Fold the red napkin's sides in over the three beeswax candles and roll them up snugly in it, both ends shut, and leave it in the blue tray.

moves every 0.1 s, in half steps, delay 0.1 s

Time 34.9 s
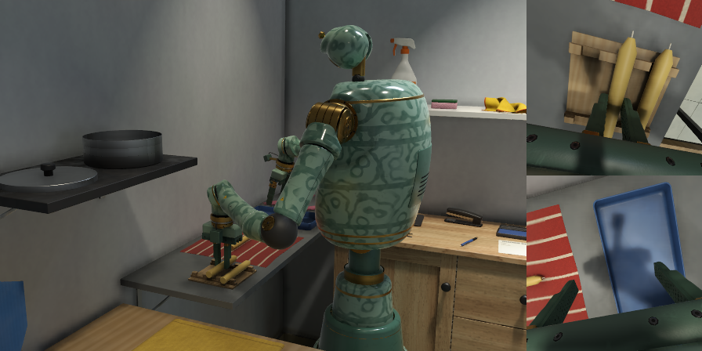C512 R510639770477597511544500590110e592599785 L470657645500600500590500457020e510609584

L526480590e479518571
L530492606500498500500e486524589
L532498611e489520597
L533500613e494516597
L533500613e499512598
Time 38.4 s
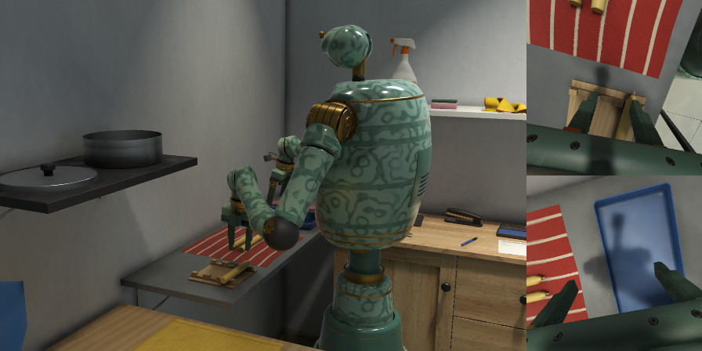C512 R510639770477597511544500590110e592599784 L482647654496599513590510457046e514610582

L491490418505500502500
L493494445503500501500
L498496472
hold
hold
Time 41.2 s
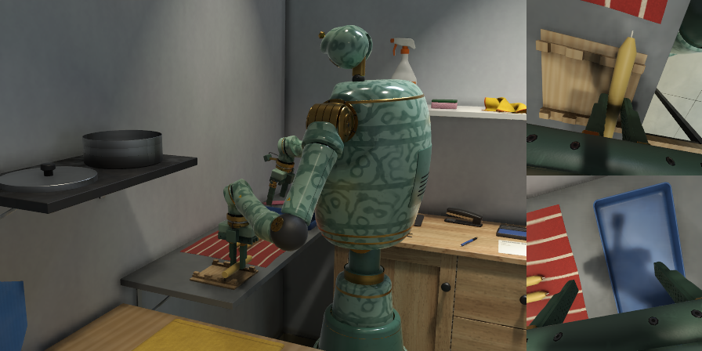C512 R510639770477597511544500590110e592599785 L483654644500600500590500456020e514609580

L526492608e481536596
L530498615e482532605
L530500615502498499500e487524605
L527500614e494518606
L527498614e498510606
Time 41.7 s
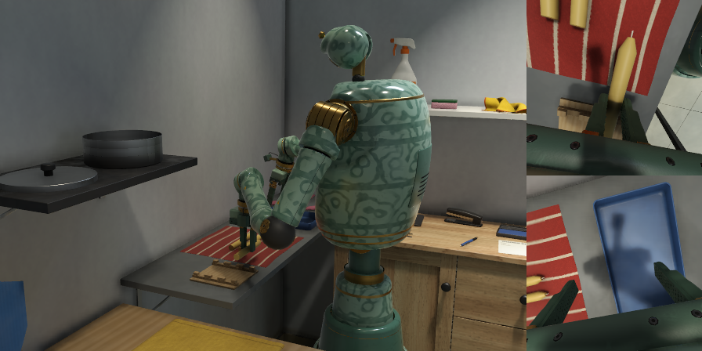C512 R510639770477597511544500590110e592599785 L489653671500600499590500456020e510616603

L529500613e504504603
L528506607e510500598
L523516591e515498580
L518528573504500498500
L512536547
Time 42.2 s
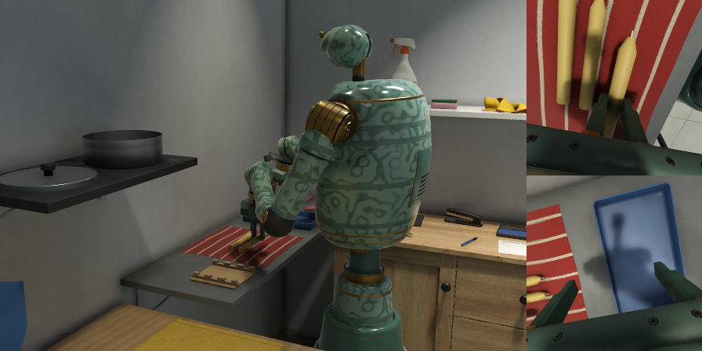C512 R510639770477597511544500590110e592599784 L497655702500600499590500456020e512616634

L506538522
L501528506
L500516500
hold
L502502499
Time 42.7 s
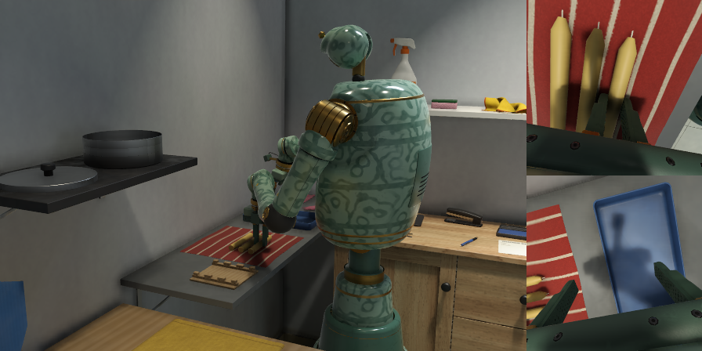C512 R510639770477597511544500590110e592599784 L498662707500600500590500456020e512616635

hold
hold
L501500497500498500510
L501498497500498500505
L500498500
L500496500
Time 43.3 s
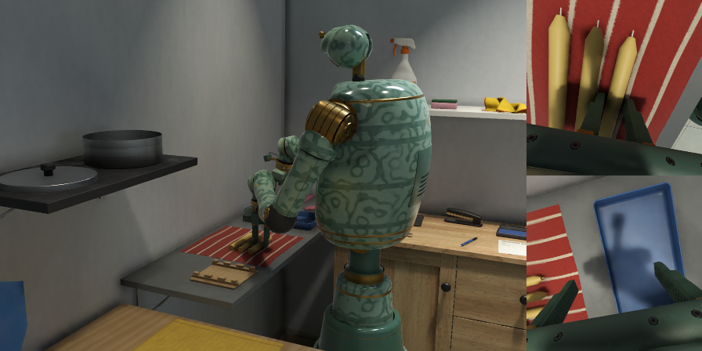C512 R510639770477597511544500590110e592599784 L498662707500600500590500457025e512616635

L500490500
L500480500502500499508
L496464502
L492456502500500500530
L486466507
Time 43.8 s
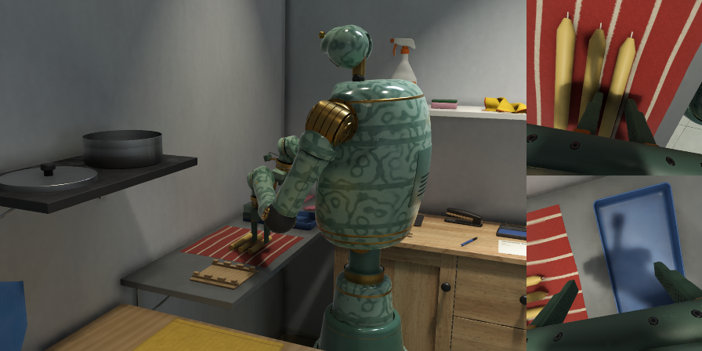C512 R510639770477597511544500590110e592599784 L498657707500600501590500457033e512616636

L477482511498500501534
L473492513
L471498514500500500517
L478500511
L485498505
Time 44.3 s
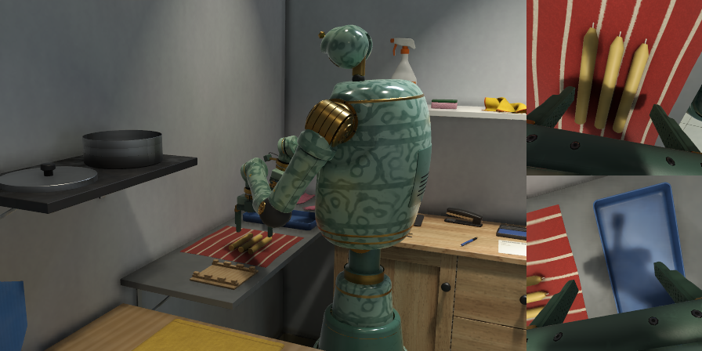C512 R510639770477597511544500590110e592599784 L492653710500600500590500457110e508613640

L492498502
L498500501
hold
hold
L502506499
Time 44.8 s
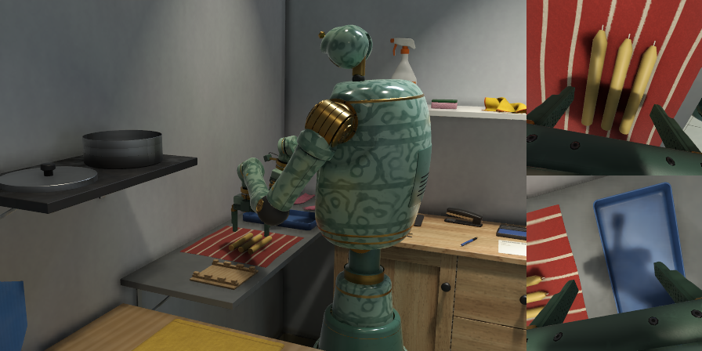C512 R510639770477597511544500590110e592599784 L490652711500600500590500457110e507612641

L504516498
L504526498
L504532498
L504530498
L502522499500502500489
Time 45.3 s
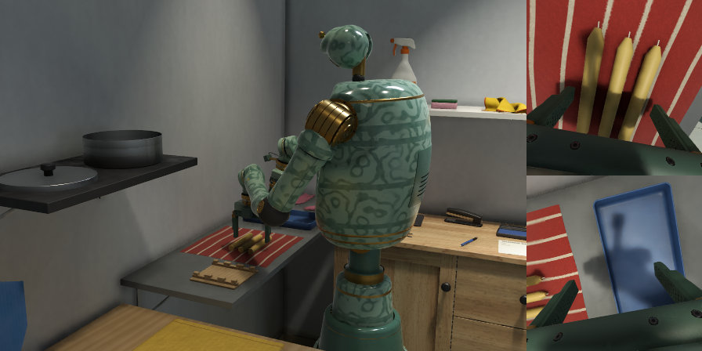C512 R510639770477597511544500590110e592599784 L490659711500600500590500457110e508613640

L500512500
L500504500500500500487
hold
L502502499501500502489
hold
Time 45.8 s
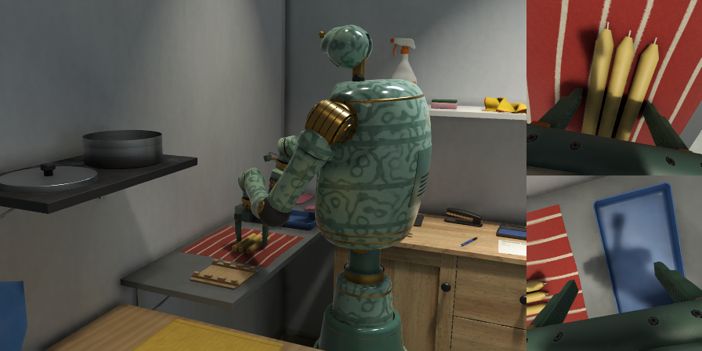C512 R510639770477597511544500590110e592599784 L490661711500600500590500456078e508613640

L499502498500500500490
hold
L500498500500500500496
hold
hold
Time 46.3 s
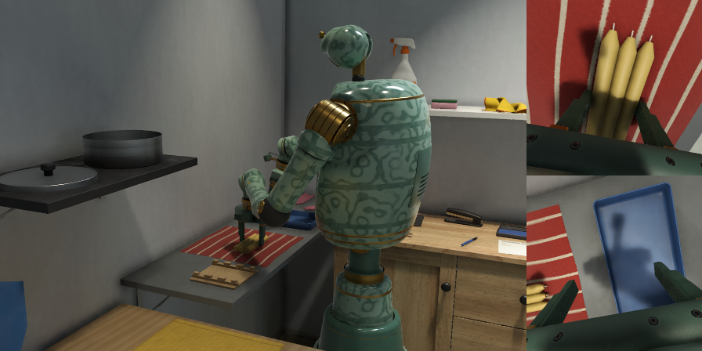C512 R510639770477597511544500590110e592599784 L490662711500600500590500456063e508613640

L500500500
hold
hold
L502490499500500500507
R499500498500500500493 L502478499500498500500
R491502500 L506466499500490500500
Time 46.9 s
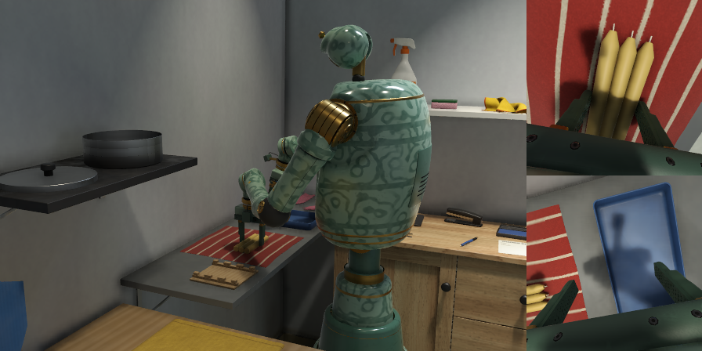C512 R510639770477597511544500590110e592599784 L490660711500600500590500456070e508613640

R480504501500500500482 L514458497500480500490
R464508500 L528466498500462500500
R451510500500500500480 L537480498499448498484
R444512499 L540488496499442498500
R442512500501500502480 L543490497500440500489
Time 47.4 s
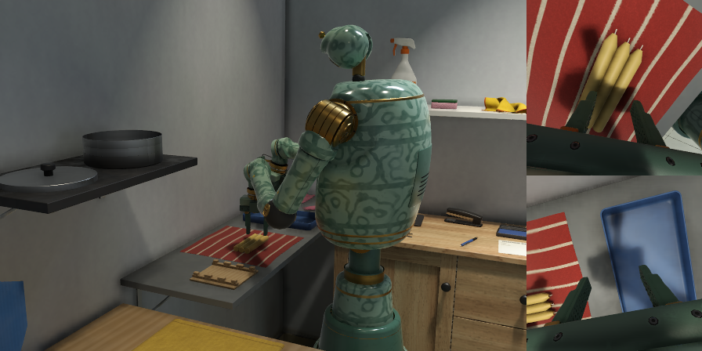C512 R503641770477597511544500590065e585601782 L496652711500600500598500482050e513615641

R442512500 L543490497500438500500
R442512500500500500487 L544490499499438498492e542510508
R441516498 L549494509499438498500e514502506
R445518496 L547498519500444500500e489496505
R468510498 L529498515500466500500e457488499
